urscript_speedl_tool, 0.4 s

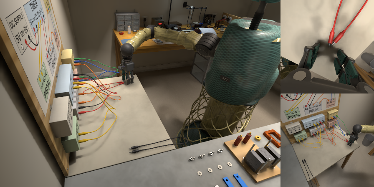R -76 656 1028, 0 100 0, -55 0 84, 56. Base. Camera 676, 2 61 80, 100 -3 0

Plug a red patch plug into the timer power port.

speedl(in_tool([0.019, 0.001, 0.002, 0.00, -0.01, 0.09]), a=5)
rq_move(155)
set_base([0.000, 0.000, 0.000])
